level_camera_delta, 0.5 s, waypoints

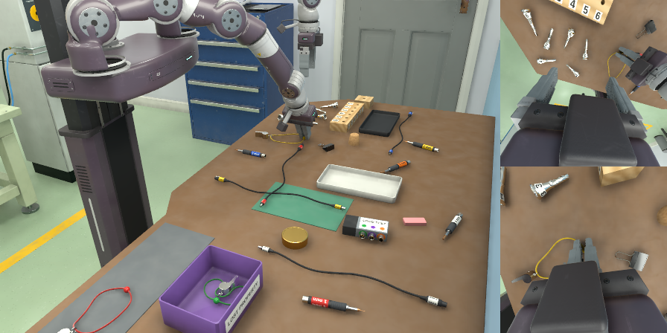R 154 557 1239, 23 88 41, 87 0 -50, 10. L 175 378 1371, 0 100 0, -32 0 -95, 94. Base. Camera 577, -2 48 88, 100 5 0

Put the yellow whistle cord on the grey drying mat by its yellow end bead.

R493484501500500500490 L500500500500500500500 B500500500
